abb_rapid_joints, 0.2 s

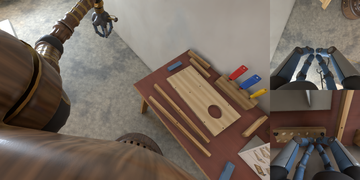R joints 80 58 -77 67 56 -89 -28, 578 -757 82, -1 0 -100, 98 22 -1, 18, tips 0 -19 179, 19 0 179, 0 19 179, -19 0 179. L joints 57 62 -68 69 56 -98 54, 748 564 185, 0 0 -100, -64 -76 0, 14, tips 0 17 179, 17 0 179, 0 -17 179, -17 0 179. Torso joints 453. Base. Camera 94 25 877, 41 18 -90, 41 -91 0
T_ROB_R: MoveAbsJ [79.7,58.1,-77.1,67.4,55.7,-88.6,-28.1], vmax, fine, tool0;
T_ROB_R: g_MoveTo 18.1;
T_ROB_R: Set_thumb [0.0,-18.9,178.6];
T_ROB_R: Set_index [18.9,-0.1,178.7];
T_ROB_R: Set_middle [0.0,18.8,178.7];
T_ROB_R: Set_ring [-19.0,-0.1,178.7];
T_ROB_L: MoveAbsJ [57.3,62.3,-68.5,69.1,56.4,-97.7,53.8], vmax, fine, tool0;
T_ROB_L: g_MoveTo 13.6;
T_ROB_L: Set_thumb [0.0,16.6,178.7];
T_ROB_L: Set_index [16.8,-0.3,178.6];
T_ROB_L: Set_middle [-0.1,-16.6,178.9];
T_ROB_L: Set_ring [-16.6,-0.2,179.1];
Set_torso [452.9];
Set_base [0.0,0.0,0.0];

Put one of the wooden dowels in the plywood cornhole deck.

T_ROB_R: MoveAbsJ [79.4,57.4,-77.2,66.2,55.1,-87.4,-28.6], vmax, fine, tool0;
T_ROB_R: g_MoveTo 18.4;
T_ROB_R: Set_thumb [0.0,-18.4,178.7];
T_ROB_R: Set_index [18.4,0.2,178.5];
T_ROB_R: Set_middle [0.0,19.1,178.8];
T_ROB_R: Set_ring [-18.4,0.2,178.5];
T_ROB_L: g_MoveTo 13.2;
T_ROB_L: Set_thumb [0.0,16.5,178.6];
T_ROB_L: Set_index [17.1,-0.4,178.7];
T_ROB_L: Set_middle [-0.1,-16.4,179.2];
T_ROB_L: Set_ring [-17.2,-0.4,178.9];
